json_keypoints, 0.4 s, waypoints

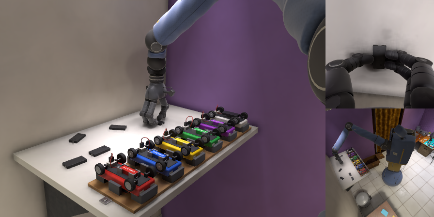R 342 -1016 806, -1 -1 -100, 58 81 -1, 26, tips 0 -26 158, 15 22 160, -15 23 160. Base. Camera 356 109 1231, -4 -95 -31, -100 3 3
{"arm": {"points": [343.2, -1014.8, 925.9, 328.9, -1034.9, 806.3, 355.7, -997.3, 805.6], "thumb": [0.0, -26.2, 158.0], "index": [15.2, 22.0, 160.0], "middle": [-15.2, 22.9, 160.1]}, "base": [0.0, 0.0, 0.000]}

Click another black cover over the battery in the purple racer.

{"arm": {"points": [323.9, -1003.2, 978.9, 313.9, -1016.4, 859.1, 331.7, -991.7, 858.8], "thumb": [0.0, -21.4, 157.2], "index": [15.2, 17.8, 159.4], "middle": [-15.2, 19.0, 159.3]}}
